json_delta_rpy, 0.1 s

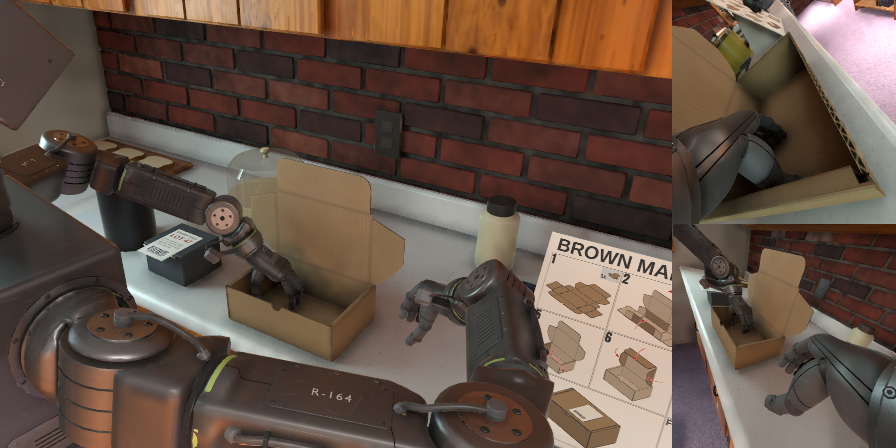R 521 -202 1037, -20 41 -89, 72 68 15, 40, tips 13 13 104, 18 66 105, 3 66 106, -10 66 102, -23 68 92. L 540 133 915, 1 0 -100, -46 89 0, 56, tips 14 -8 104, 18 -76 105, 4 -75 105, -10 -76 102, -23 -77 91. Base. Camera -90 -613 1589, 65 60 -46, 68 -74 0

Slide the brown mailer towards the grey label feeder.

{"right": {"position": {"x": -1.2, "y": -4.0, "z": 2.4}, "rotation": {"roll": 0.8, "pitch": 1.9, "yaw": -3.3}, "grip": 0.50}, "left": {"position": {"x": -0.2, "y": 11.3, "z": 0.0}, "rotation": {"roll": 0.0, "pitch": 0.0, "yaw": 0.5}, "grip": 0.72}}
